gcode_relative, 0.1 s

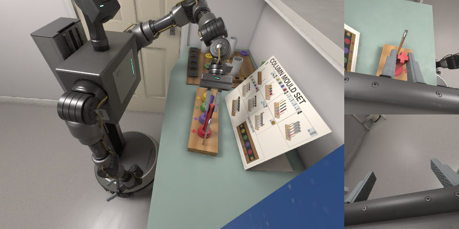R 16 -327 367, -71 -60 -37, -47 79 -39, 110. L 520 -150 1051, -1 -71 -70, -100 1 0, 20. Base. Camera 447 -599 1487, -11 66 -74, 98 18 2

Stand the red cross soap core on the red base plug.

T2 G91 G1 X0.3 Y-0.7 Z-3.1 A0.0 B0.0 C0.0 S16.4
